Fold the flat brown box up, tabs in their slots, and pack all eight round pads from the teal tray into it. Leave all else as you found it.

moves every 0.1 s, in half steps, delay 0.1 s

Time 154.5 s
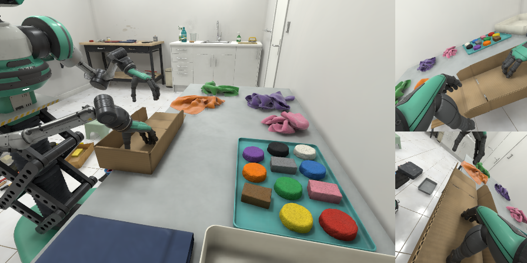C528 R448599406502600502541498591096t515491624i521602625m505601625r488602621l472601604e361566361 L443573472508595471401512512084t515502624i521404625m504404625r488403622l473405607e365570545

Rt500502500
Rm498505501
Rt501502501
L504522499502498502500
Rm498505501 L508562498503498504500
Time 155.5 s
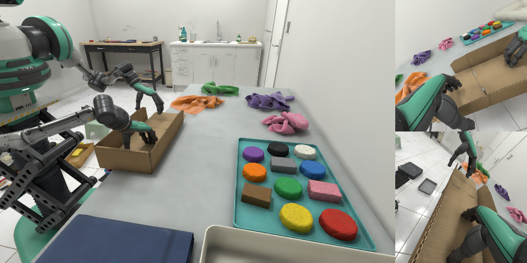C528 R447598406503600502541497591095t515491624i521602625m504601625r488602621l472601604e361566361 L447590470502596474401506512084t515502624i521404625m504404625r488403622l473405607e364573542

L569510454502502510500
L549506439
L523504430500500502500
Rm498508500 L502502426
Rt501502500 L491502422
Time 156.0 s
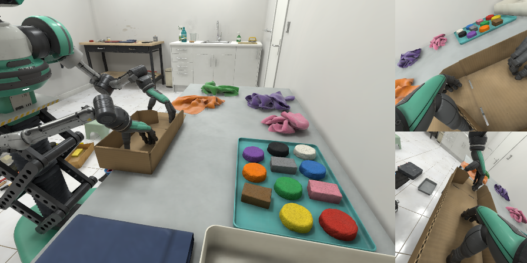C528 R448598406503600502541497591095t515491624i521602625m504601626r488602621l472601604e361566361 L460593458494597475401498513084t513503624i521404625m504404625r488403622l473405607e379574527

L494502450500502498500
L509502504500504498500t503500500
Rm498508500 L523504557500506498500
L534504591500508498500t502501500
Rt501503501m497508500 L541502604500508498500t501501500
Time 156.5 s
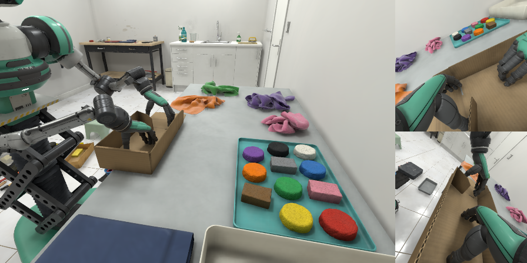C528 R447598406503600502541497591096t515491624i521602625m504602626r488602621l472601604e361566361 L460593452495597475401499516083t515502624i521404625m504404625r488403622l473405607e380574524

Rt502504501 L543500606498508498500t499501500
L556500587498512498500t499500500
Rm498506500 L575502559499518496500
Rm499504500 L582502523499522494500
Rm500502500 L575502487499524494500
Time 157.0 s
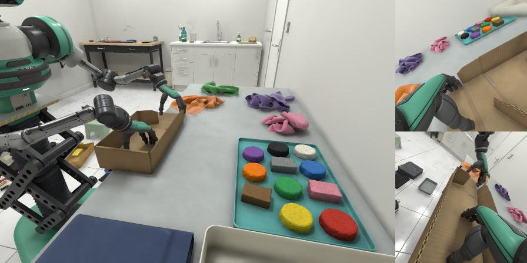C528 R448599406502600501541498591096t515491623i521602625m503607625r488602621l472601604e361566361 L473593476495597475404502527084t515503624i521404625m504404625r488403622l473405607e381568535

Rm500500501 L544504463499524494500
Rm500499501 L498502449499522494500
Rm500498501 L457504457499516494500
Rt501505501i501500500m500497501 L433502480499510496500
Rm500496501 L426502494500500500500
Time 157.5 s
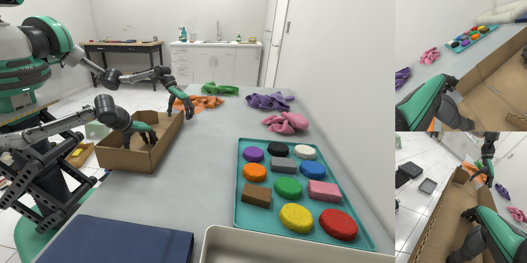C528 R448599406502600501541498591096t515490623i521602625m503608625r488602621l472601604e362566361 L478593468495597475411507545084t515503624i521404625m504404625r488403622l473405607e387567529

Rm501495502 L426502486501490504500
Rm501494502 L439502467501480506500
Rt501506501i500501500m501493502 L458502451502472510500
L479502453502476508500
Rm501491502 L495502473501488504500
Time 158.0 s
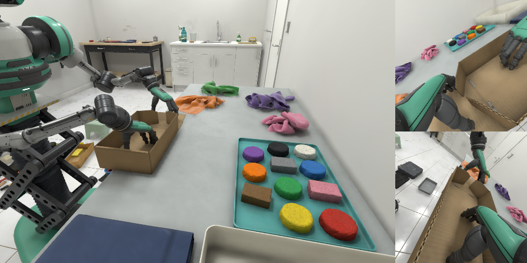C528 R448599406502600501541498591096t515490623i521602625m503607624r488602621l472601604e362566361 L462593464496597475407506537084t515503624i521403625m504404625r488403622l473405607e377572533

Rm501490502
Rt500505501m501489502
Rm501488502
hold
Rm501487503
Ri499500500m502486503 L502504498
Li501499500
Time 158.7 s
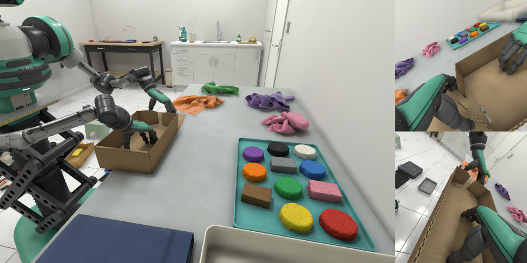C528 R448599406502600501541498591096t515490623i521602625m503607624r488602621l472601604e362566362 L460593459495597475404503529084t515503624i520404625m504404625r488403622l473405607e377573531

Rm502485502
Rm502484502
Rt499506501 Li501500500
Ri501500500m502483502 L501502494500498502500
L499502472501488504500
Rm502482502 L498502445502476508500t500501500i501499500m500499500r500499500l500499500
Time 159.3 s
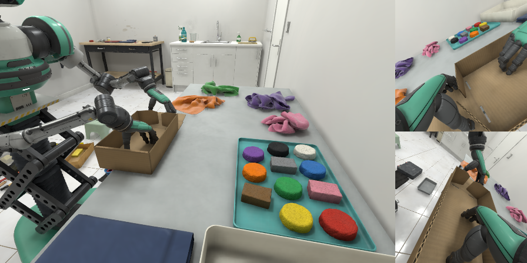C528 R448599407503600501541498591096t515490623i521602625m504606625r488602621l472601604e361566362 L460593458495597475404502527084t515503624i521404625m504404625r488403622l473405607e377573531

Rm502482502 L495502434502476508500i501498500
Rm502482502 L493502434503484504500l499498499
Rm501483502 L493502442502492502500
L492502451
Rt499505501 L496502468t502501500
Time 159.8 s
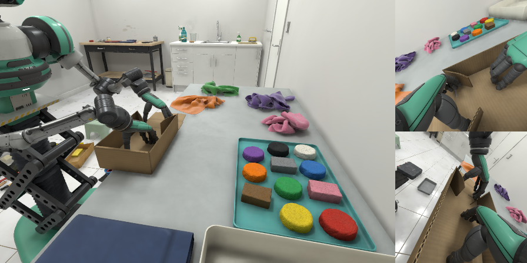C528 R448598407503600502541497591095t515491623i521601626m505601625r488602621l472601604e361566362 L458593444495597475401498513085t514503624i521403625m504403625r488403622l473405607e381576518

L501502484t503501500
Rm500487502
hold
Rm500488501 L502502498
Rm501489501
L501502496e503496506
